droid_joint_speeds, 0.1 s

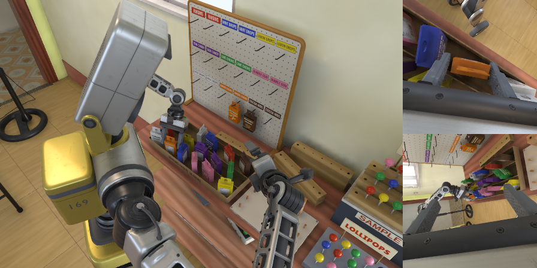R joints 73 73 -66 122 -56 45 -151, 405 -126 355, 23 85 -47, 26 -52 -81, 110. L joints 79 77 -113 111 101 -67 -111, 268 309 70, -32 -29 -90, -68 73 0, 66. Torso joints 477. Base. Camera 62 -569 1002, 26 66 -70, 92 -38 -1

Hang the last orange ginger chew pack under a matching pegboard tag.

[0.00, 0.00, 0.00, 0.00, 0.00, 0.00, 0.00, 0.00, -0.02, -0.01, 0.00, -0.02, 0.00, 0.02, -0.01, 0.40, 0.000, 0.000, 0.000, 0.00]
